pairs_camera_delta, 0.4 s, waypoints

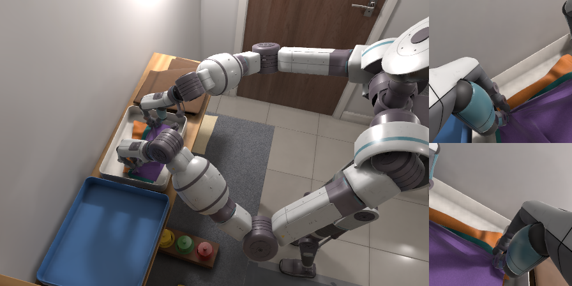R -241 -79 1430, -19 59 79, -96 -30 -1, 0, tips 21 42 152, 28 58 153, 7 56 152. L -286 67 1321, -16 49 86, 96 29 1, 0, tips 21 -42 152, 31 -58 153, 6 -56 151. Base. Camera 1522, 4 -58 -82

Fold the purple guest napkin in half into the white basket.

R: position x=+0 y=+0 z=+0 grip=+27 thumb thumb_x=+0 thumb_y=-9 thumb_z=+1 index index_x=+2 index_y=+26 index_z=+1 middle middle_x=-1 middle_y=+23 middle_z=+2 | L: position x=+0 y=+0 z=+0 grip=+28 thumb thumb_x=+0 thumb_y=+9 thumb_z=+1 index index_x=-2 index_y=-27 index_z=+2 middle middle_x=-1 middle_y=-26 middle_z=+3 | base forward=+0 left=+0 turn_left=+0.0
